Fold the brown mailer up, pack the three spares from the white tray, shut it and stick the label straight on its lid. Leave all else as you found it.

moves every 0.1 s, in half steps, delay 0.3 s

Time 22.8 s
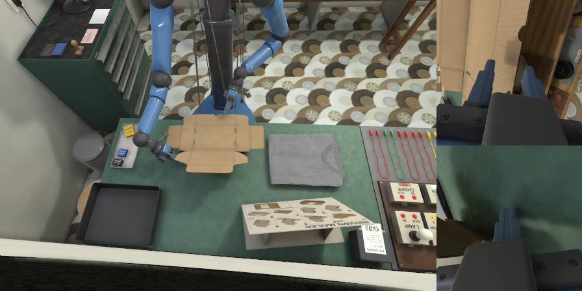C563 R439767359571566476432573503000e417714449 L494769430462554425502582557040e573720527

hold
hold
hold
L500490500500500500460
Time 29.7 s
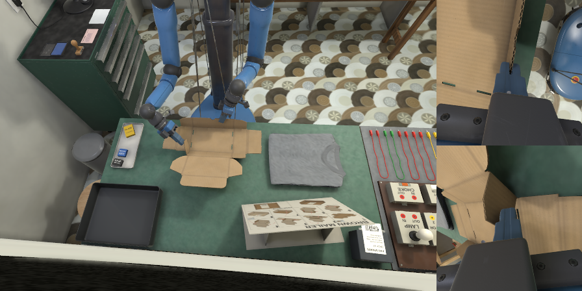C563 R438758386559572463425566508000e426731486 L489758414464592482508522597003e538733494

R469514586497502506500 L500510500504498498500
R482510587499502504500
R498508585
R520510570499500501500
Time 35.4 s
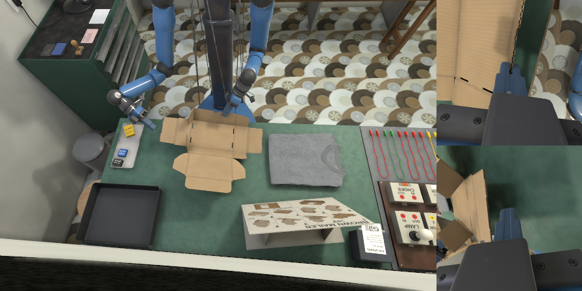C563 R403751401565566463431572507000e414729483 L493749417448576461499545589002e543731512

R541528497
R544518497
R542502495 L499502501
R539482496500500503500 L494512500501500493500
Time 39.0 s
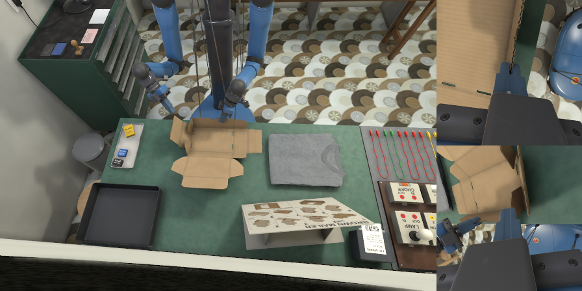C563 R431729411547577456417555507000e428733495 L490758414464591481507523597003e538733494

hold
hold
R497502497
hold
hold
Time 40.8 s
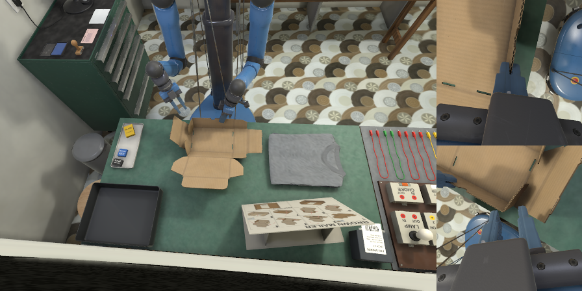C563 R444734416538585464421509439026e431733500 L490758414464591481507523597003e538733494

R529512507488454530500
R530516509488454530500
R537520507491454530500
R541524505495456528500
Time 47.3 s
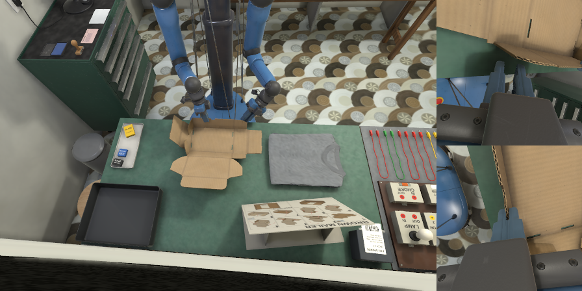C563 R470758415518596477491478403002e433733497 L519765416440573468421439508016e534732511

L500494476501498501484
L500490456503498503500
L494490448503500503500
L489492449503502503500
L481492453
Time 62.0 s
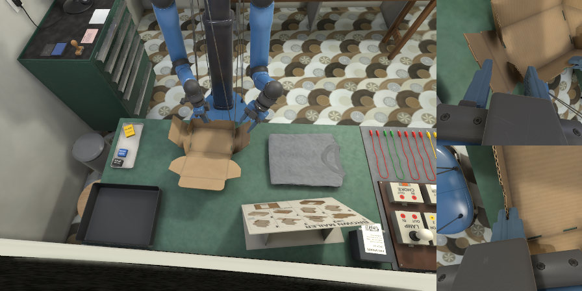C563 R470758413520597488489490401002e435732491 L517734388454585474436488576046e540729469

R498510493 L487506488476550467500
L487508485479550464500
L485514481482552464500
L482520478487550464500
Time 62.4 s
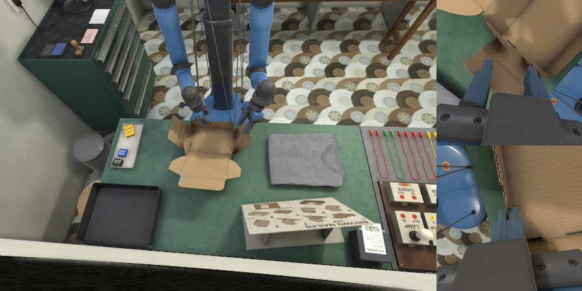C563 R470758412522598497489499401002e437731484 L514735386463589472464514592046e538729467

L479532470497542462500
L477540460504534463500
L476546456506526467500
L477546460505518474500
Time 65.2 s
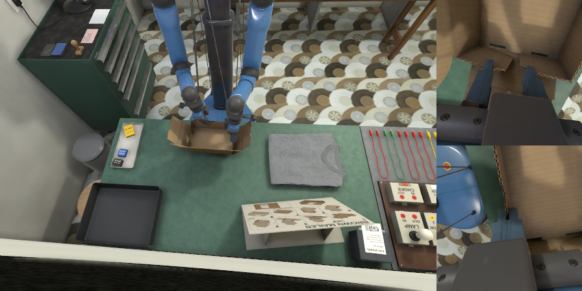C563 R470758412522598496489498401002e436731484 L505755387497599488512512598042e529727464

R497510497503500497540 L500528508
R497506497500502497540 L500528506
R493488499494502495540 L500528503
R487462499487506491539 L501528501
R475452504488524486500 L501530501
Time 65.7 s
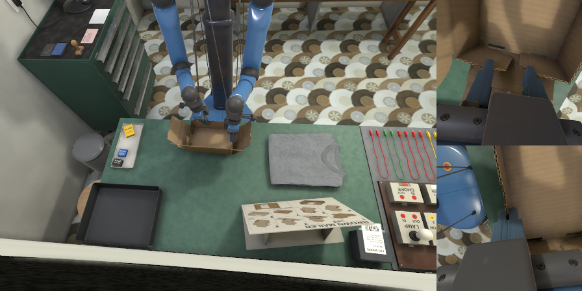C563 R470758412522597496489498401010e436731485 L505755387497599488512512599043e529727464

R465458511496540483500
R461470513504548481500
R461480513509552481500
R461486513512556484500
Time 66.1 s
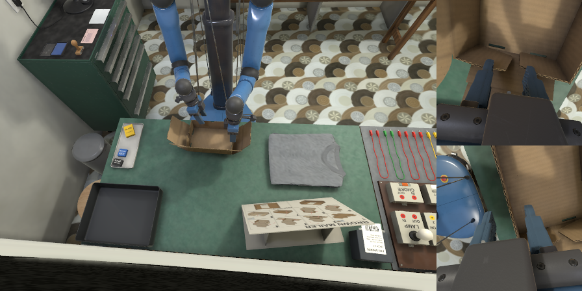C563 R463748414530594483467494406049e434732491 L505754387497599489512512599043e529727463

R460488514512558484500
R458490516511558483500
R458490516511560483500
R458490516508562483500
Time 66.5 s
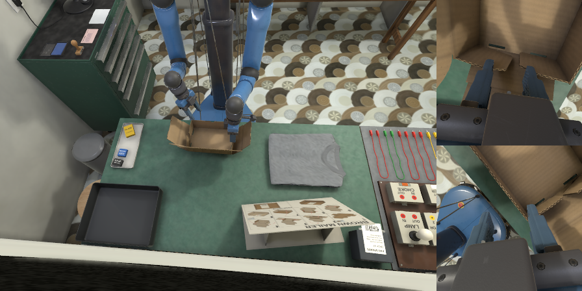C563 R455745418534591478435506425049e431733498 L505754387497599489512512599043e529727463

R458490516505562483500 L501530501
R460492514504558481500
R458494513504554481500
R451498512505552477500
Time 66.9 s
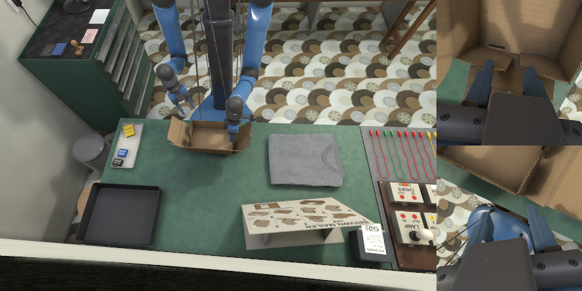C563 R446742422533588467409520463049e431733509 L505754387497599489512512599043e529727463

R441506511506546470500
R432520506508532464500
R428532501508516459500
R427542487507504457500
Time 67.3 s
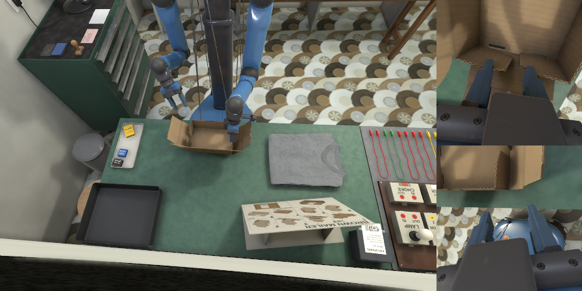C563 R433742427536582456409542503049e435732518 L505754387497599489512512599043e529727463

R428550472505498459500
R448546450503498473500
R475538430502498489500
R495528422
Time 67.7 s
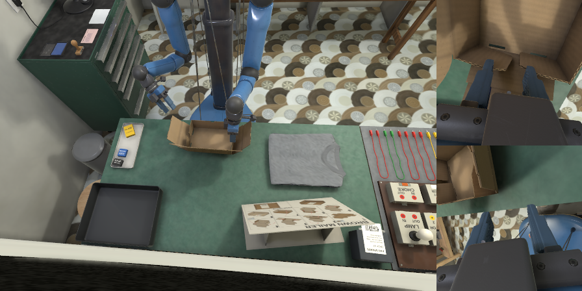C563 R419750424557570458425566508049e434733507 L505754387497599489512512599043e529727463

R504520422500500500500
R507510425
R509504432
R508502453
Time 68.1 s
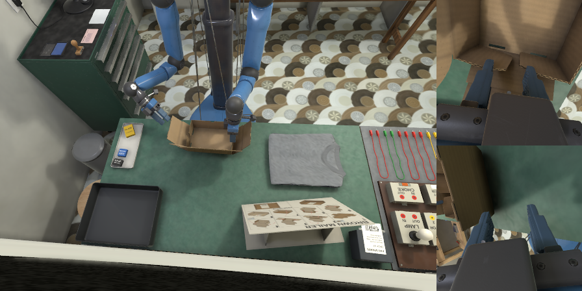C563 R416756409562567459429570508049e426733496 L505754387497599489512512599043e529727463

R503502479
hold
R501502496
hold
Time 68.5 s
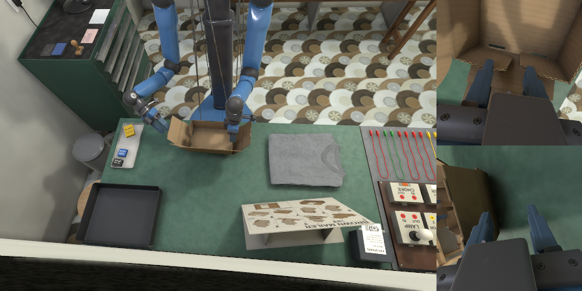C563 R417756400561567458429570508049e423732490 L505754387497599489512512599043e529727463

hold
hold
R503504494
R504504493
R501504493
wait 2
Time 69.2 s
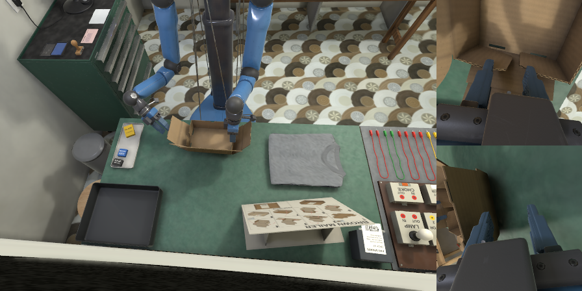C563 R418756400561567458429570508049e423732491 L505754387497599489512512599043e529727463

L501530501510500498500
L503532503515500498500
hold
hold
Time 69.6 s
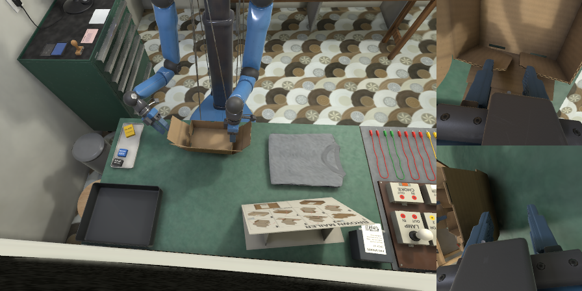C563 R418757400561567458429570508049e423732490 L505754387497599490512510599043e528727463

hold
R524490492
R546478491501500499500
R553476489
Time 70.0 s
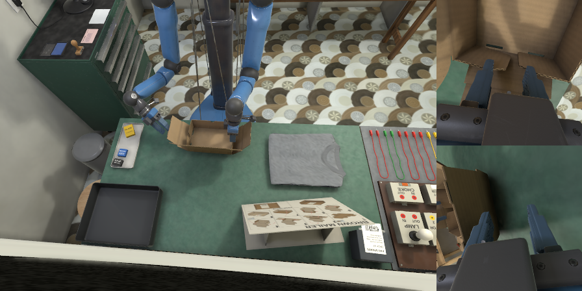C563 R418757400561567458429570508049e423732490 L505754387498600493512507599043e528726461

R552480488501500499500
R552484488
R552488488501500501500
R551492489502500504500
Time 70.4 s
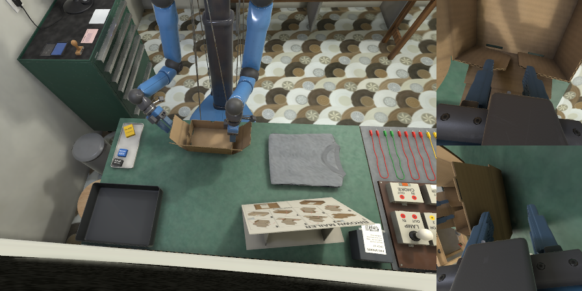C563 R428751399562567458429570508049e426732492 L505754387498600493512507599043e528726461

R548494490502500504500
R546496488502500507500
R545498487502500513500
R542506490504498520500
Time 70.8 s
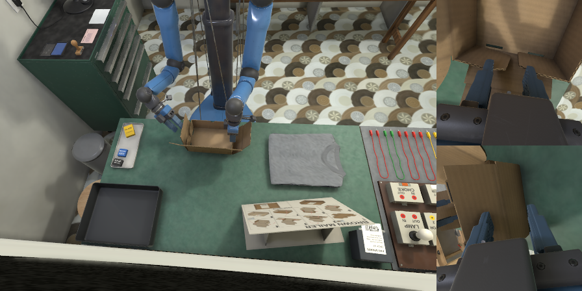C563 R439748398560569459428568509049e428733493 L505754387498600493512507599043e528726461

R539512490502498527500
R532518492503500532500
R527526492503502535500
R518530492501502537500
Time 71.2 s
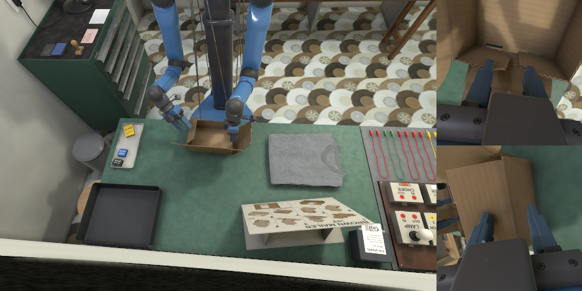C563 R448749396549577460418557509049e430733493 L505754387498600493512507599043e528726461

R509532490500502538500
R501534490499502537500
R494534489497502535500
R487534488497502535500
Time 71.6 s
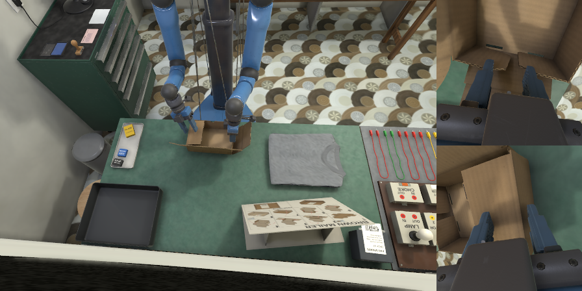C563 R452754396525588459406532511049e432733493 L505754387498600493512507599043e528726461

R482532487496500534500
R482532487494500530500
R484532488493500526500
R487532488489500520500
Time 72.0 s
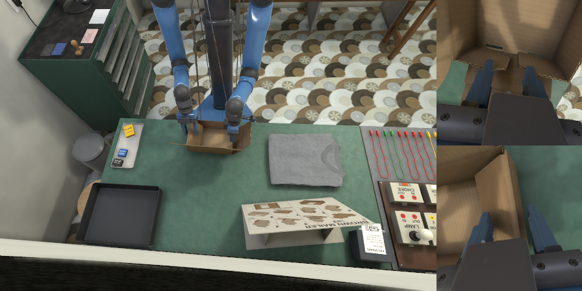C563 R450759395502590456401508511050e433733494 L505754387497600493512507599043e528726461

R488528489491500516500
R494518492493500510500
hold
R500506494501500501500
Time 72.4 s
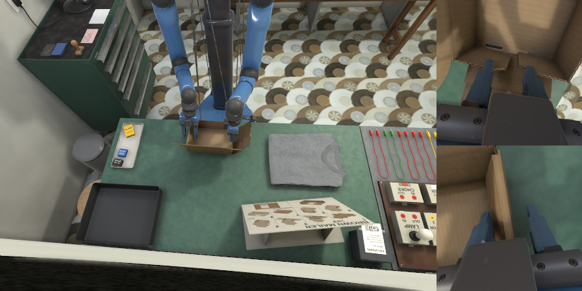C563 R447765393488585449401492511050e433733497 L505755387497600493512507599043e528726461

R500506494
R500506494501500501460
R498504496500500500460
R498504496500500500460
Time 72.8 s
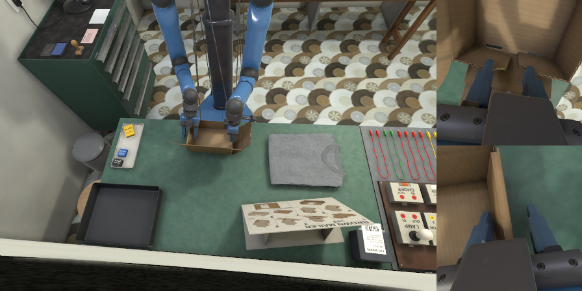C563 R447766393487584448401491511050e433733497 L505755387497600493512507599043e528726461

hold
R500502494501500501461
hold
hold
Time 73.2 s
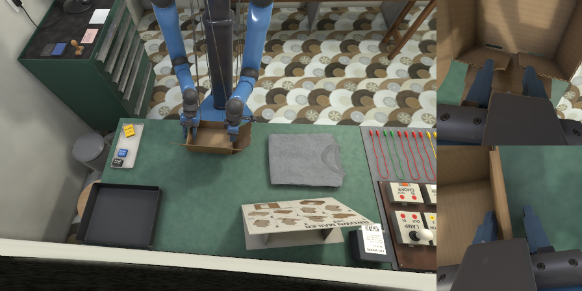C563 R447766393487584448401492511025e433733498 L505754387497600493512507599043e528726461

hold
hold
hold
hold
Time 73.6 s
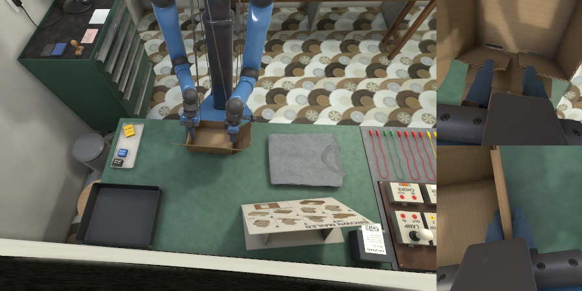C563 R447765393488584448401492511014e433733498 L505754387498600493512507599043e528726461

hold
R497514494
R497520494502502507500
R497524494503502508500
R497530494
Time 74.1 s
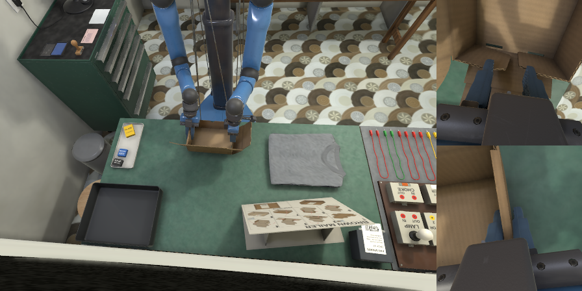C563 R447766393489584447401494511014e433733498 L505754387498600493512507599043e528726461

R497536494
R497544494
R497550494
R497550494
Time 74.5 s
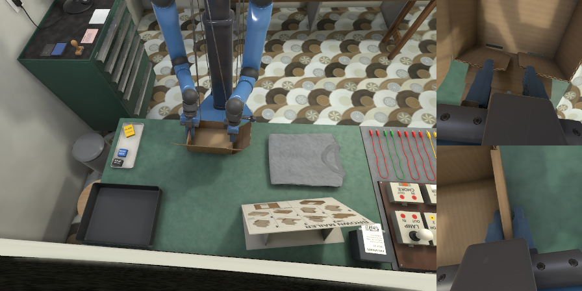C563 R447766393488584447401493511015e433733498 L505754387498600493512508599043e528726461

R498548496
hold
hold
hold
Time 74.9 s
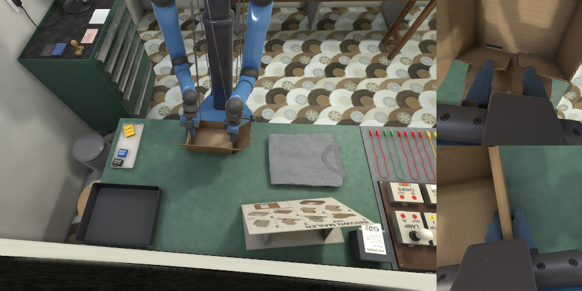C563 R447768393488584448401493511015e433733498 L505754387498600493512508599043e528726461

hold
hold
hold
hold
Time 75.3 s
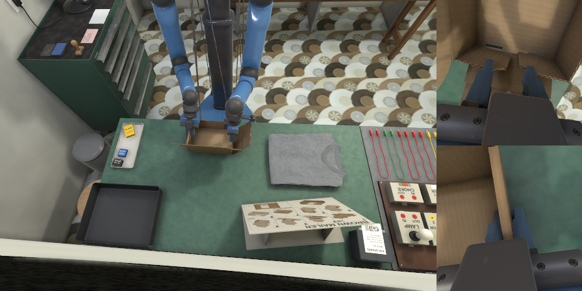C563 R447768393488584448401493511015e433733498 L505754387498600493512508599043e528726461

L501528499504502498507
R498538496 L501510499496502502500
R498532496502500507500 L501488499486500506500
R498526496502500504500 L506466500483492512500
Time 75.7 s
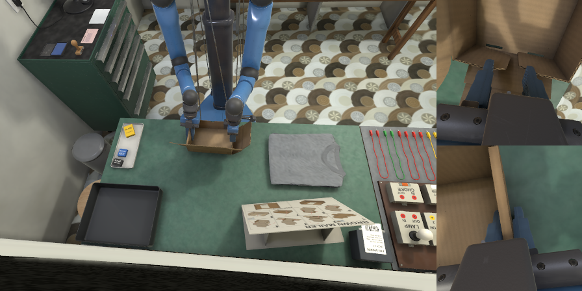C563 R447768393488584448401493511015e433733498 L505754387497600492512509599043e528726461

R498520496 L510450501484480515500
R498514496502500504500 L516452501490466523500
R498508496500500503500 L520460499497456530500
L523470499501452531500
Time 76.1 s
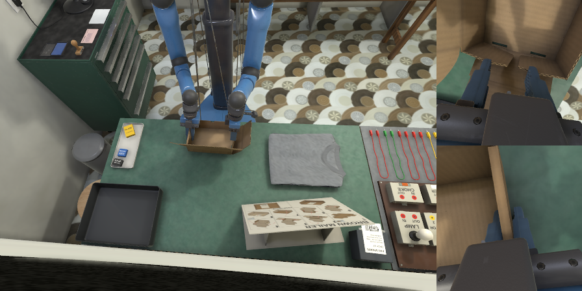C563 R447768393489585448401494511014e433733498 L506747388491598480504521598050e530729467

L521474501504450531500
R499508499 L521478503507450531500
L523480505508452529500
L523482502510454528500
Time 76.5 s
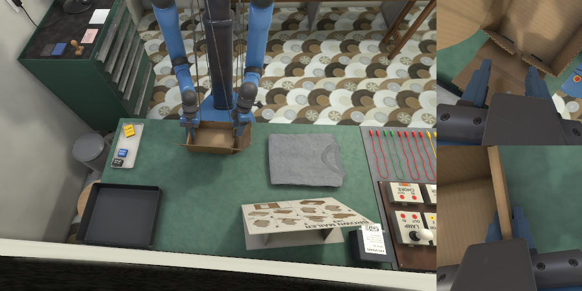C563 R448768392491585448401496511014e432733499 L510739388477594473465518592050e534729469

L523482502511454526500
L521482503512452525500
L521482503512452525500
L523482502512454525500
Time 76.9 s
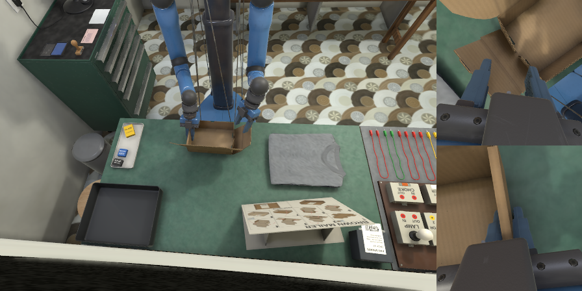C563 R448768392491585448401496511014e432733499 L515735389468589469432501573050e537730471

L526484502512454525500
L530488500515456525500
L534492499518458528500
L544500497520464532500
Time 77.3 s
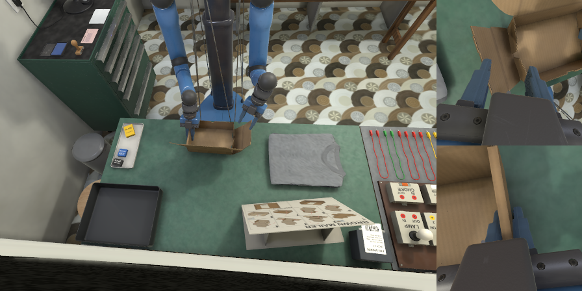C563 R448768392491585448401496511014e432733499 L520730390462586465412480544050e540730473

L552512494521470536500
L560532488520484540500
L560550485517498543500
L543564486511502535500
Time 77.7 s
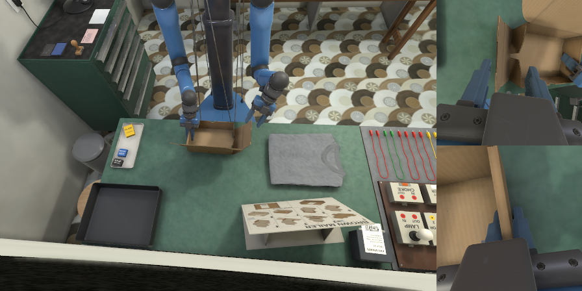C563 R448768392491585448401496511014e432733499 L530730390452581465412454514050e544730473

L522568488507502522500
L498568493503502511500
L484562496
L473552500
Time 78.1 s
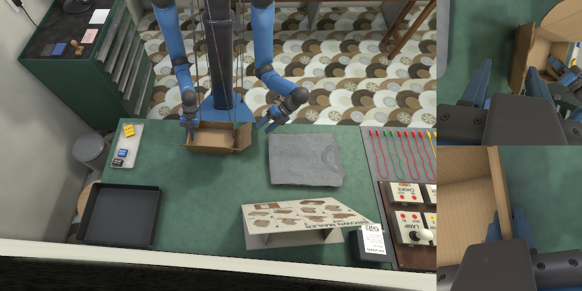C563 R448768392491585448401496511014e432733499 L539743387432568473428431508050e549730472

L469542501
L480524501
L494508500
hold
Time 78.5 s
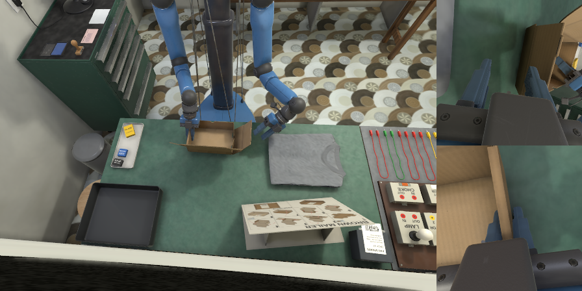C563 R448768392491585448401496511014e432733499 L534755387431567473429430508050e546731475

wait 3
L499500499
hold
hold
L500500500
hold
L497500500
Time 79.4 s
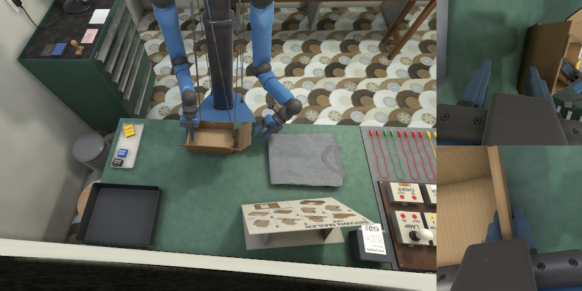C563 R448768392491585448401496511014e432733499 L533755387431567473429431508050e546731476

L477490501
L456480503500500503500
L449478505
L449480505
L449484505
L449488505501500499500
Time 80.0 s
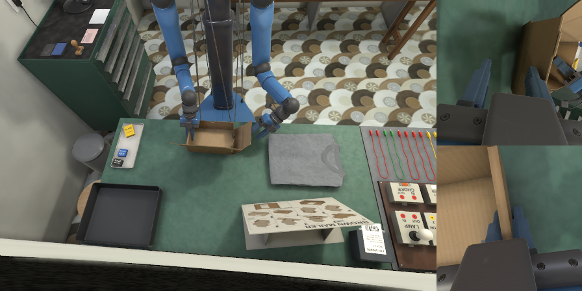C563 R448768392491585448401496511014e432733499 L527752388431567473429430508050e544731478

L452490505501500496500
L455492505500500494500
L455494505498500490500
L458498505498502487500
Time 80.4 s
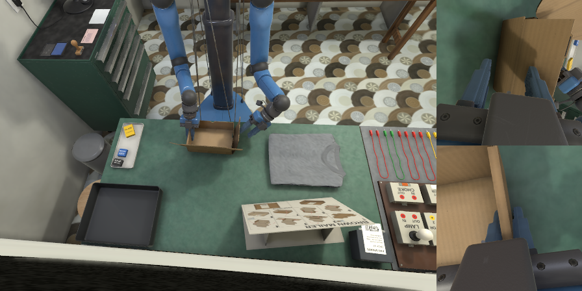C563 R448768392491585448401496511014e432733499 L516749389432568473428431508050e541732480

L461504504498502479500
L462510503496500472500
L469518501494500468500
L477524501494500465500
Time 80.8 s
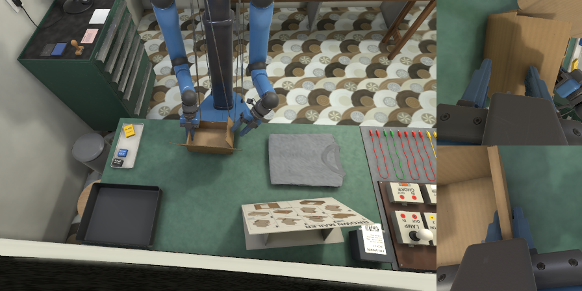C563 R448768392491585448401496511014e432733499 L507748390438573473422438509049e539732481

L484528499492498465500
L493530496490498466500
L501530496489498465500
L507530493487498467500
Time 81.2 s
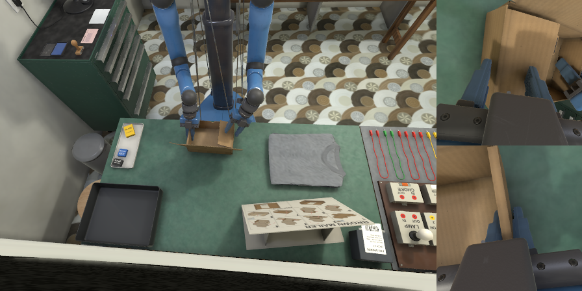C563 R448768392491585448401496511014e432733499 L500753390461586468408462511050e536732482

L512528490486498468500
L515526487487498469500
L515526487488498475500
L514528488486500479500
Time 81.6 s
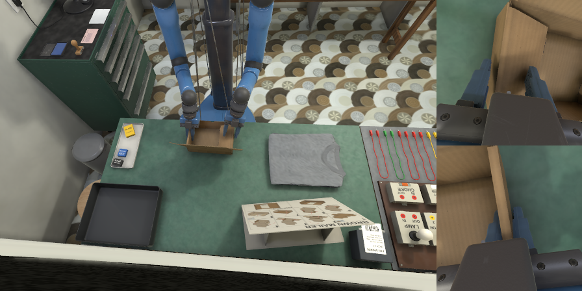C563 R448768392491585448401496511014e432733499 L501759389484590459401488512050e535733485

L512528490485500484500
L508526491485500486500
L505516494491500492500
hold
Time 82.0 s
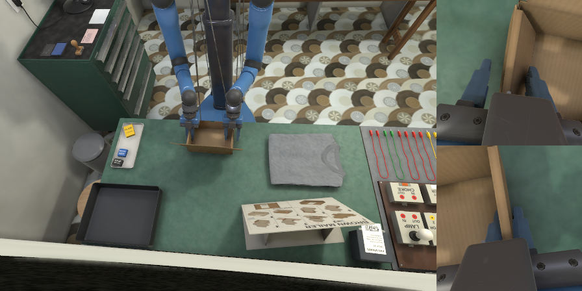C563 R448768392491585448401496511014e432733499 L504763387497587451401503512050e535733488

hold
L501502499500500500460
L501502499500500500460
L501502499501500499460
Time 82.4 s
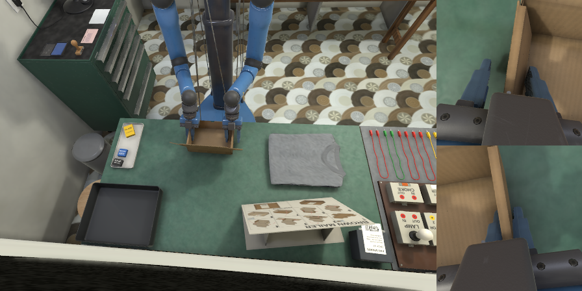C563 R448768392491585448401496511014e432733499 L504766386501584446401508511050e536733489

hold
L506502497500500497460
hold
hold
hold
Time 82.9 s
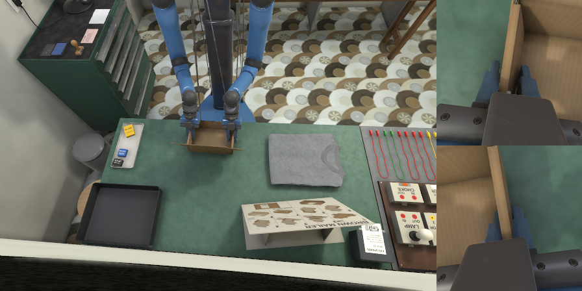C563 R448768392491585448401496511014e432733498 L505765386500584447401508512015e536733489

L499510499500498494494
L499518499
R496512499 L499526499498500493500
R496518499 L499532499
R496524499 L499538499
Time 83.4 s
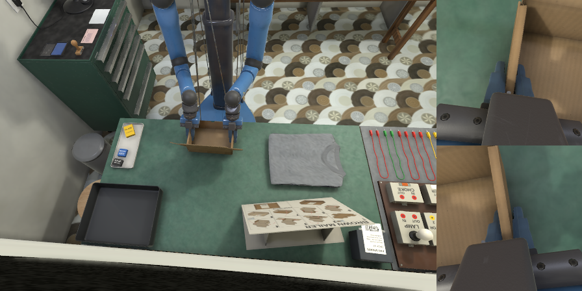C563 R448768392491585448401496511014e433733498 L505765386500585447401507511014e536733489

R496530499 L497544500
R496536499 L497546500
R496542499 L497546500
L497544500
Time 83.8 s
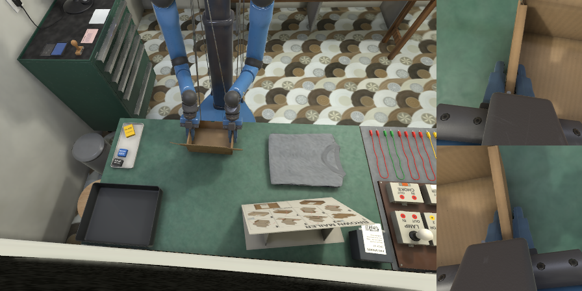C563 R448768392491585448401496511014e433733498 L505766386500583445401508511016e536733489

hold
hold
hold
hold
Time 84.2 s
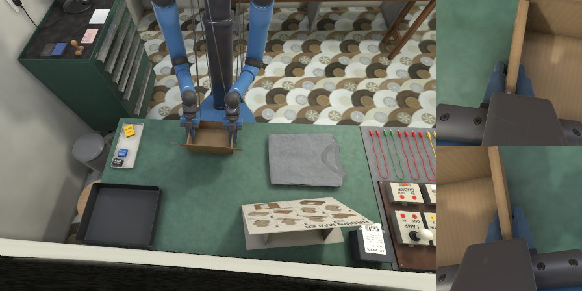C563 R448768392491585448401497511014e433733498 L505768386500584446401507511015e536733489

hold
R496542499500502508526 L497540497501500493525
hold
hold
